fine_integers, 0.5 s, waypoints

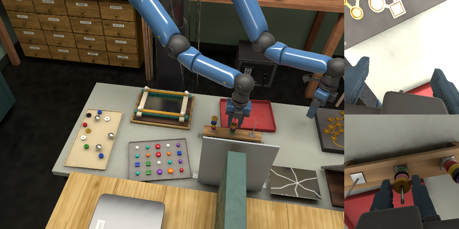R 550 164 113, -1 0 -100, -33 -94 0, 31. L 548 530 137, 0 0 -100, 57 -82 0, 94. Base. Camera 1338 -244 1078, -67 12 -73, 17 99 0
55017,16399,11338,30968,-5216,-101,3088,54758,52954,13652,29917,9450,35,9400,0,0,0

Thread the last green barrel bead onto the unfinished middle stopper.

56585,15191,12733,30970,-5215,-104,3096,54770,52943,13657,29919,9450,34,9400,7,1,-1
